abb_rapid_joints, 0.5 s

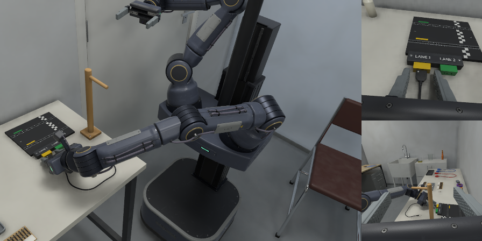R joints 54 -45 -26 127 62 89 76, 217 -332 373, 96 27 -7, 27 -96 -1, 110. L joints -26 93 -12 20 54 59 93, 634 -274 18, 1 -84 -54, -100 -1 0, 40. Torso joints 429. Camera 992 385 790, -68 -39 -63, -59 79 16
T_ROB_R: MoveAbsJ [54.0,-44.9,-26.5,127.3,62.4,89.2,75.5], vmax, fine, tool0;
T_ROB_R: g_MoveTo 110.0;
T_ROB_L: MoveAbsJ [-26.2,92.8,-12.1,20.1,53.7,58.6,93.4], vmax, fine, tool0;
T_ROB_L: g_MoveTo 40.5;
Set_torso [428.7];

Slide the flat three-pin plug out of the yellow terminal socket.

T_ROB_L: MoveAbsJ [-26.0,93.0,-11.8,19.9,53.9,58.7,93.2], vmax, fine, tool0;
T_ROB_L: g_MoveTo 0.5;
